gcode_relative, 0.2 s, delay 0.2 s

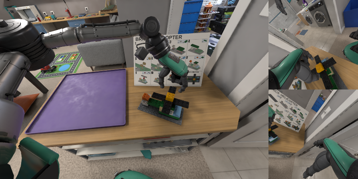R 390 -303 357, 0 0 -100, 100 -1 0, 96, tips 15 -12 123, 21 106 124, 4 106 125, -13 107 122, -28 104 102. L 481 16 178, 0 0 -100, 8 100 0, 34, tips 15 -14 124, 15 -82 125, 6 -44 72, -10 -41 63, -22 -40 56. Base. Camera 180 32 460, 63 30 -71, 36 -93 -8

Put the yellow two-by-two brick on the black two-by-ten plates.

T2 G91 G1 X-17.2 Y26.4 Z9.4 A0.0 B0.0 C0.0 S47.7
T2 M100 (index) 0.1 1.0 0.0
T2 M100 (ring) 0.1 0.4 1.6
T2 M100 (little) 0.6 -0.3 2.5
